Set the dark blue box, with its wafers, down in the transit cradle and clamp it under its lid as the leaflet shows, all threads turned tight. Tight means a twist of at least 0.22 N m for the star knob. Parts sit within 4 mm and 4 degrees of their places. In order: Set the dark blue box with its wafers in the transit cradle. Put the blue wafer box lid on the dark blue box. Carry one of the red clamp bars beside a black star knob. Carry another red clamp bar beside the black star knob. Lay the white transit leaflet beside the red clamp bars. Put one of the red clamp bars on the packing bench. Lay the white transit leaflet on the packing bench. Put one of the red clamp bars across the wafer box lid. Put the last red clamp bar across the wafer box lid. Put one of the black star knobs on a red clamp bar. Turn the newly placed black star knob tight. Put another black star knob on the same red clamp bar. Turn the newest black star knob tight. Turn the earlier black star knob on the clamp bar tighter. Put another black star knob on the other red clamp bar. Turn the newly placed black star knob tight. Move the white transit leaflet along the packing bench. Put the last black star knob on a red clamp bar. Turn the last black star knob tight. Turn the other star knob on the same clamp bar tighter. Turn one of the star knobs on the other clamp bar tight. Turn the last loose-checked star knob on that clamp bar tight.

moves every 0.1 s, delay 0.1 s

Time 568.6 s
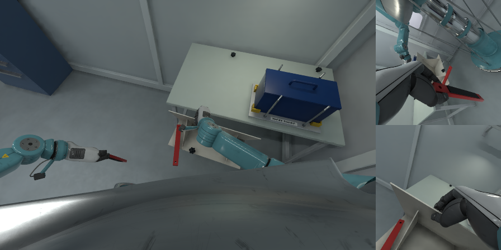C562 R509660342476594524530484594000t516540623i522552624m505554624e570605262 L415654298506593537401502510013t517473624i516436625m507455562e373566231 E492562

R500478500e500479499 L500478499t500483495e500479499
R500478500e500479500 L500479500e501480500
R501477500e500479500 L500479500e501479500
R500476500t506527486m500491496e500479499 L500478500e500479500
R500478499e500479499 L500478500e500479499
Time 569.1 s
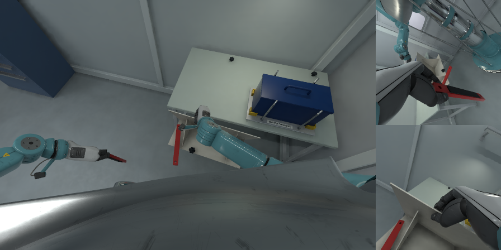C562 R509661343476594524530484594000t516540623i522552624m505554624e569605263 L415654298506593537401502510013t516473624i516436625m507455562e373566232 E492562

R500479499e500479499 L500479499e501480499
R501480499e499479499 L500481499e501481500
R501483500e498479499 L500484500e502482501
R500487500e498484499 L500488500e502487501
R500491499e498491500 L500492500e501493500
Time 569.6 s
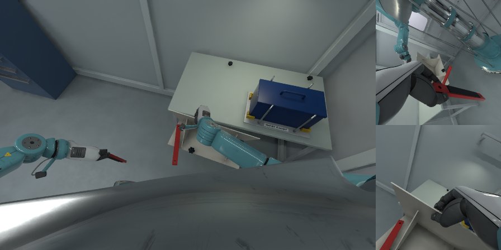C562 R509662344476594524530484594000t516540623i522552624m504553624e569605263 L414655299506593537401502510013t516473624i516436625m507455562e373567233 E492562

R500496499 L500496499
hold
hold
hold
hold
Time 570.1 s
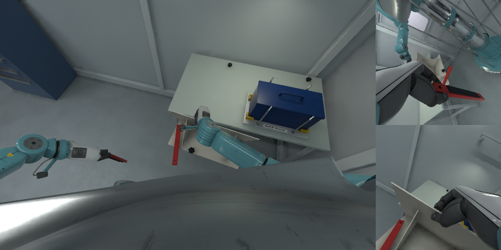C562 R509663344476594524530484594000t516540623i522552624m504553624e568606262 L414656299506593537401502510013t516473624i516436625m507455562e374568232 E492562

R500496500
R500495499
R500494499
R500494499
R500493500
